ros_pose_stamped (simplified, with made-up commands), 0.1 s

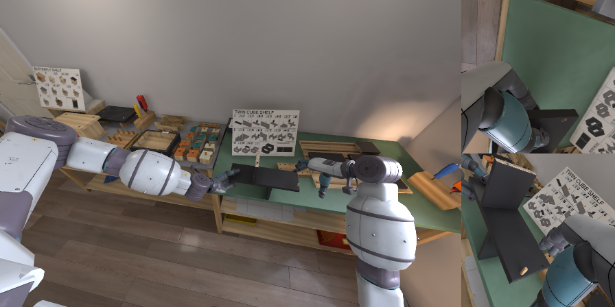R 571 -256 193, 7 5 -100, 76 64 8, 119, tips 21 -13 152, 30 130 154, 6 130 154. L 615 67 119, 74 -68 0, 0 0 100, 9, tips 20 -38 154, 26 -67 152, 6 -67 153. Base. Camera 130 14 755, 70 12 -71, 17 -99 0
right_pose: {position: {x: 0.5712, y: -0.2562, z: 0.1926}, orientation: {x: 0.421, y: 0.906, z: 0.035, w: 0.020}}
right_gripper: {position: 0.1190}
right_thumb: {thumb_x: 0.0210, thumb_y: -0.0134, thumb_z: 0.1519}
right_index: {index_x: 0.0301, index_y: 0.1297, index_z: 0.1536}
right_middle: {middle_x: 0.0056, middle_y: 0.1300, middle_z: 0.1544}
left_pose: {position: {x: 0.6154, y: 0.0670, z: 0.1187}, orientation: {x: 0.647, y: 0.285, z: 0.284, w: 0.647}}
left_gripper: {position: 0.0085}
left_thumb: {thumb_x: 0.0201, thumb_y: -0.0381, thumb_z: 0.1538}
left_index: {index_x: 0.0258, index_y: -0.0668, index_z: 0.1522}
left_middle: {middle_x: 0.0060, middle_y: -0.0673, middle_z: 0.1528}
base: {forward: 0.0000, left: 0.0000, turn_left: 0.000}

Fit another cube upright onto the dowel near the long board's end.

right_pose: {position: {x: 0.5710, y: -0.2565, z: 0.1925}, orientation: {x: 0.421, y: 0.906, z: 0.035, w: 0.020}}
right_gripper: {position: 0.1189}
right_thumb: {thumb_x: 0.0217, thumb_y: -0.0136, thumb_z: 0.1516}
right_index: {index_x: 0.0303, index_y: 0.1296, index_z: 0.1535}
right_middle: {middle_x: 0.0057, middle_y: 0.1294, middle_z: 0.1542}
left_pose: {position: {x: 0.6151, y: 0.0806, z: 0.1187}, orientation: {x: 0.648, y: 0.286, z: 0.282, w: 0.647}}
left_gripper: {position: 0.0000}
left_thumb: {thumb_x: 0.0251, thumb_y: -0.0741, thumb_z: 0.1407}
left_index: {index_x: 0.0288, index_y: -0.0448, index_z: 0.1412}
left_middle: {middle_x: 0.0066, middle_y: -0.0569, middle_z: 0.1476}
base: {forward: 0.0001, left: -0.0118, turn_left: 0.000}
